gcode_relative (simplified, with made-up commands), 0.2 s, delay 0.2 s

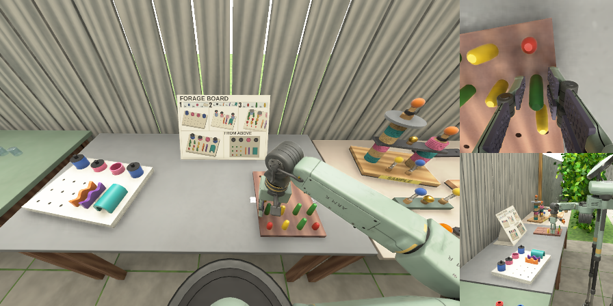R 512 -130 40, 0 0 -100, 17 99 0, 30. Base. Head 0 42. Camera 239 0 553, 74 0 -68, 0 -100 0

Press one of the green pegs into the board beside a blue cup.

G91 G1 X0.0 Y0.0 Z0.0 A0.0 B0.0 C0.0 S0.0
